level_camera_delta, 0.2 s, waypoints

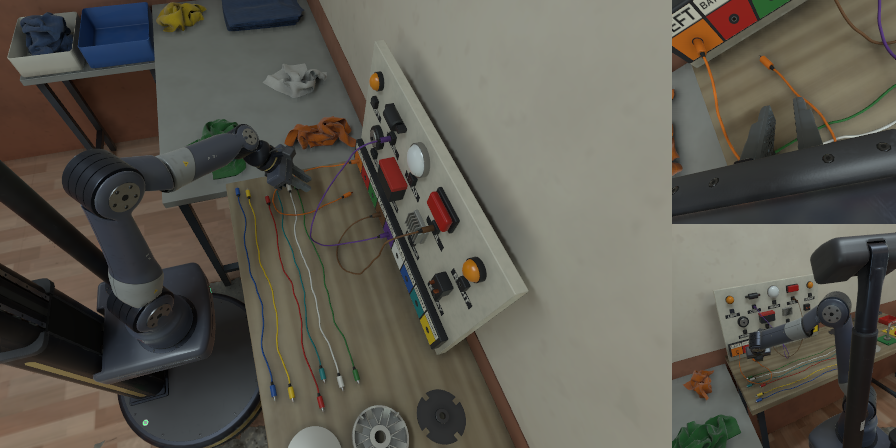R -50 830 634, 69 73 2, 2 1 -100, 22. Base. Camera 925, 4 86 52, 100 -4 0

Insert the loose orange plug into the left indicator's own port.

R522503504500481499500 B500500500
